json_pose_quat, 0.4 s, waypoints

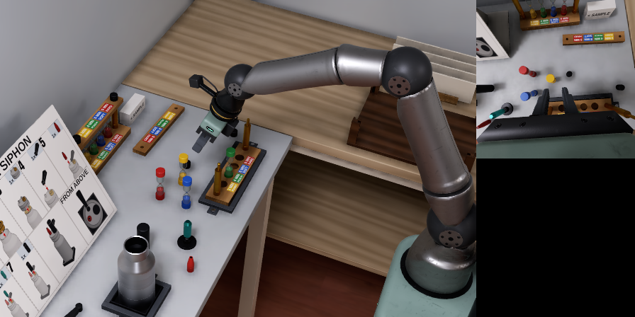R 639 -11 136, 39 1 -92, 0 -100 -1, 25. Camera 126 1301 1354, 23 -71 -67, -93 -37 8
{"arm": {"position": [0.639, -0.011, 0.136], "rotation": [0.004, -0.980, 0.002, -0.197], "gripper": 0.025}}

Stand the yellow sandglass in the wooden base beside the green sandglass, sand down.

{"arm": {"position": [0.660, 0.000, 0.120], "rotation": [0.002, -0.980, 0.006, -0.200]}}
